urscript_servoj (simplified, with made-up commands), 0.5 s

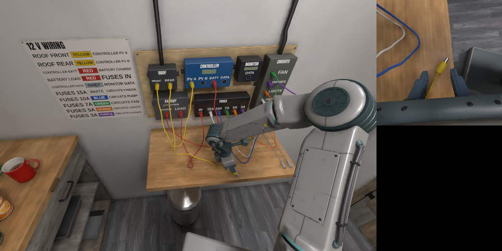R joints 16 43 52 121 110 -62 -29, 476 92 924, 14 -39 -91, -94 -34 0, 40. Torso joints 560. Base. Head 15 43. Camera 3 171 1577, 71 18 -68, 25 -97 0
servoj([0.2865, 0.7532, 0.9015, 2.1167, 1.9213, -1.0908, -0.4994])
rq_move(161)
set_torso([0.560])
set_base([0.000, 0.000, 0.0000])
set_head([0.2537, 0.7506])

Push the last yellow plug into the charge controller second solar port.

servoj([0.1453, 0.8626, 0.7594, 2.0612, 1.8713, -1.1878, -0.2898])
set_base([0.000, 0.000, -0.0004])
